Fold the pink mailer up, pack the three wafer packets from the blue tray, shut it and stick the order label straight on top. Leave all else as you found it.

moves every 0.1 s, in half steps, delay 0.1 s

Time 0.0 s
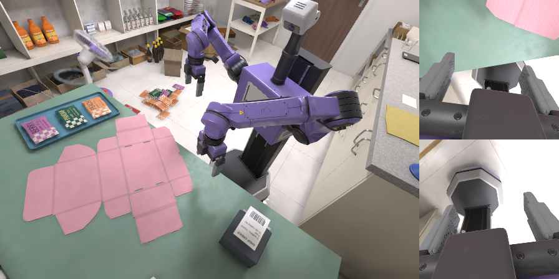C548 R499635446500600500447500585094e505591529 L518645351500600500447500585094e601575357

hold
R500494500 L500494500
R500482500e500482500 L500482500e500482500
R500464500e500464500 L500464500e500464500
R500444500e500446500 L500444500e500446500
R502430500e502436498 L502430500e502438502
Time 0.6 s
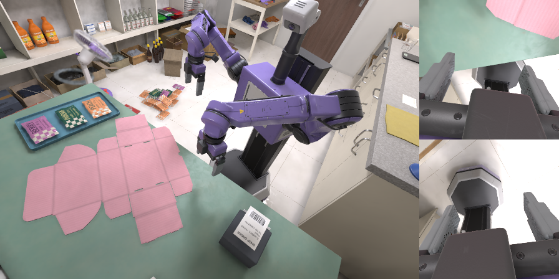C548 R499633446500600500447500585094e505589529 L518642351500600500447500585094e601573357

R502428500e504434499 L502430500e502438502
R500434500e502438498 L500434500e502440502
R500440500e500440500 L500440500e500442500
R500444500e498442500 L500444500e498442500
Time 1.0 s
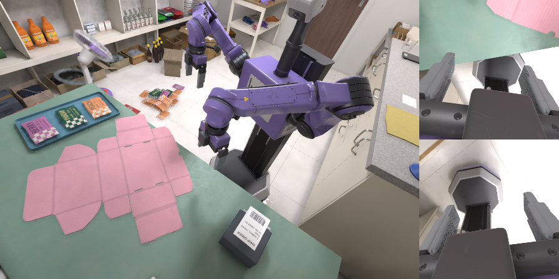C548 R499621446500600500447500585094e506577529 L518631351500600500447500585094e601562357

R500454500e496446501 L500452500e498442498
R500470500e496462501 Le498458498
L500484500
hold
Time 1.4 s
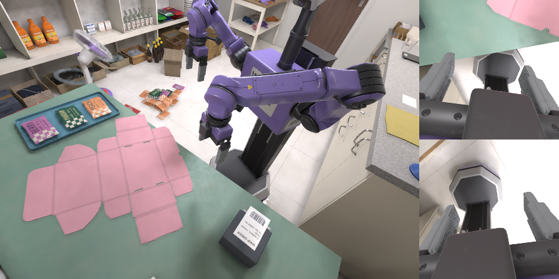C548 R499614446500600500447500585094e505570529 L518624351500600500447500585094e601555357

hold
R500498500
hold
hold
hold
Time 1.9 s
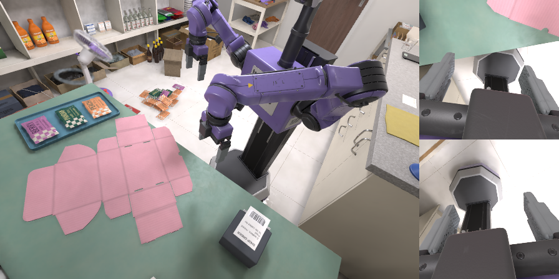C548 R499614446500600500447500585094e505570529 L518624351500600500447500585094e601554357

B505500508
B515500522
B527501540
R495502491 L497504491 B538502555
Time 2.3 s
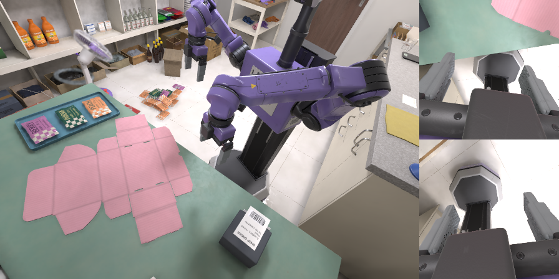C548 R497614442500600499444500583094e502570526 L520623347500600499444500583094e601554356

B546503567
B550503573
L503500496 B551503574
B549503571
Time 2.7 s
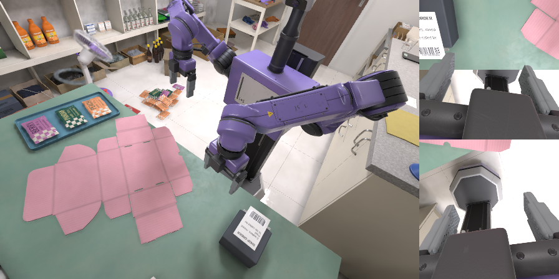C548 R487614410500600500430500571094e478570497 L526624321500600500430500571094e605554347

R502498500 B544503564
L502500500 B536502552
B525501535
R503498507 L501496506 B513501517
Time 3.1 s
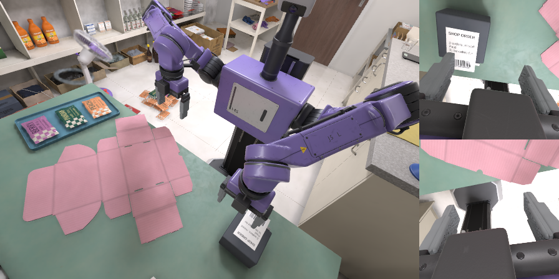C548 R483614379500600500419500558094e457570459 L538624299500600500419500558094e612554337

R500498510 L498496510 B503500499
B499500481
B499500464
R498500502 L496500501 B500500449
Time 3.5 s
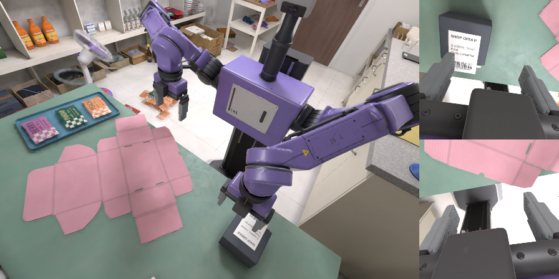C548 R481614383500600500421500561094e458570463 L533624301500600500421500561094e608554335

L494502499 B500500436
R497500504 B500500427
L497498504 B500500422
B500500422
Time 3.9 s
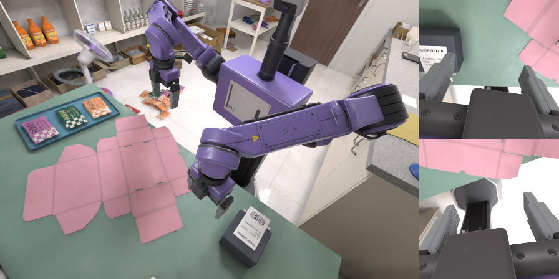C548 R474614399500600500432500573094e463570479 L512624309500600500432500573094e594554332

B500500425
B500500432
B500500443
B500500457
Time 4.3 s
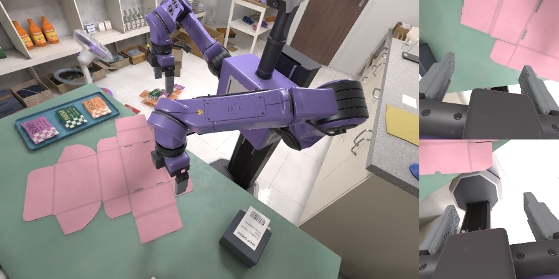C548 R470614420500600500447500585094e476570501 L489624325500600500448500585094e573554330

R502498498 L502498498 B500500473
R501500496 L503500496
R501500494 L505500495
hold
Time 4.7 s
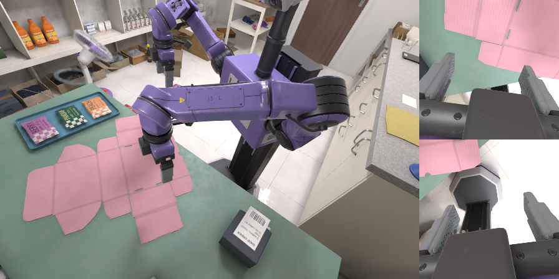C548 R470614427500600500453500588094e482570510 L482624331500600500453500589094e565554331

L502500498
hold
hold
R504512486500484500466 L489508508
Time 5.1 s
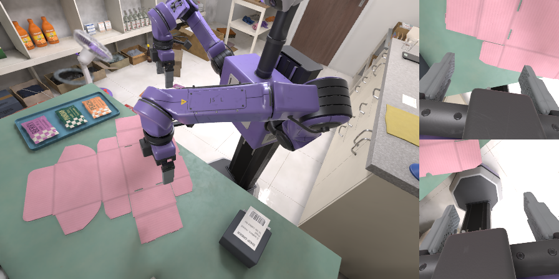C548 R470614427500600500453500588094e482570509 L482624330500600500453500588094e565554330

R509524471500470502500 L475518514
R513534457502456502500 L464524521500502500500
R513538454502450502500 L458528524
R516540452502448502500 L457528526
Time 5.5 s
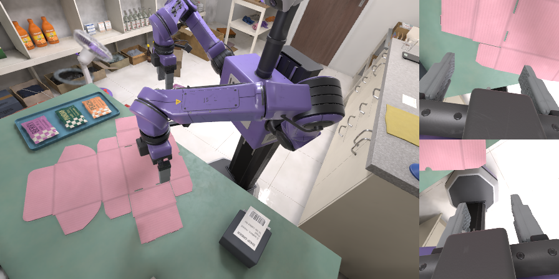C548 R471617423499600500441499581060e480570506 L479626332500600500453500589094e562555331

R516540452500448502500e468516458 L459528526500502500500
R518540452500448502500e468518456 L459528526
R516540452500448502500e468520456 L459528526
R516540452500448502500e471518455 L457530528500502502500
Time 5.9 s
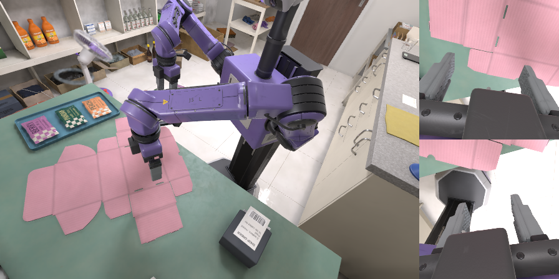C548 R473623415498600501421498561060e476572500 L473631336501600500454500589094e555557334

R516540452500448502500e471518453 L457530526
R516538450500448502500e473520453 L457528526500504502500
R516540450500448502500e473522451 L459528526
R514540450499448504500e476524450 L459528526
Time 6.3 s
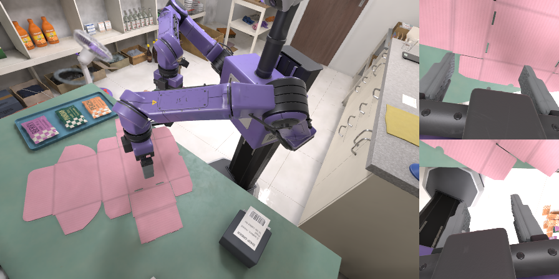C548 R476629408497600500407497538060e471574492 L466635340500600500455500589094e549560336

R514540450499448504500e476526450 L459528526500502500500
R516538452499448504500 L459528526
R516538452500448502500 L457528528500502500500
R516540452500448502500 L457528526
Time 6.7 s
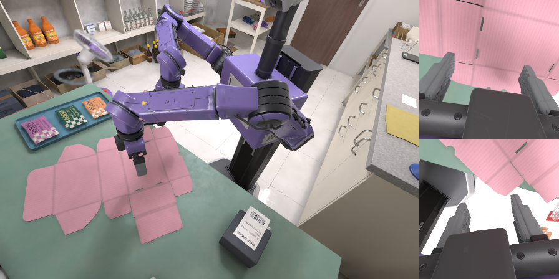C548 R478636400495600499400495507060e467579483 L459640344500600500456500590094e541566340

R516540452500448502500 L457530526
R516540450500448502500e482536449 L457530526500502502500
R516540450500448502500e484538449 L459528526
R516540450500448502500e486538447 L459528528
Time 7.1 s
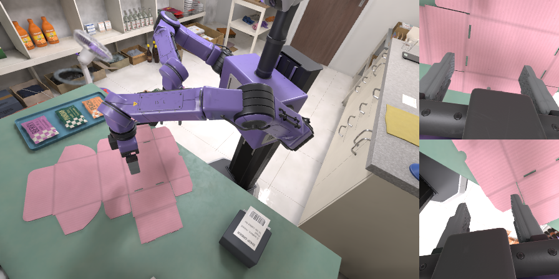C548 R480642393494600499402494483060e465582477 L454644348500600500457500590094e536569342

R515538454500450502500e487540453 L461526526500502500500
R512528465500464502500 L471520520
hold
R503506492500492502500
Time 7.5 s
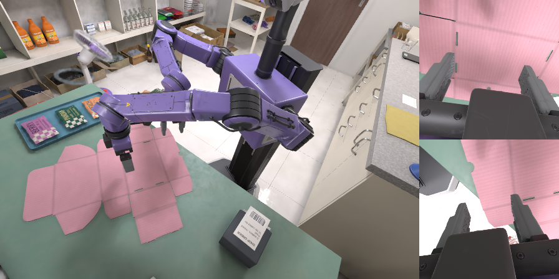C548 R482647386494600497409494460060e463588469 L448648351501600500458500591094e530575346

hold
hold
hold
R502522498 L500538498500502500500
